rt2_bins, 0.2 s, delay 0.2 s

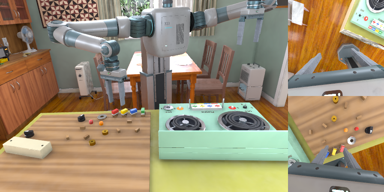R 330 -495 109, 0 0 -100, -87 -49 -1, 64. L 459 261 329, 0 0 -100, 0 -100 0, 128. Base. Camera 1165 -752 507, -82 40 -40, 46 89 -5

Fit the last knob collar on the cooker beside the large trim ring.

0 115 113 112 128 128 126 127 128 128 128 128 128 128 0 128 128 128
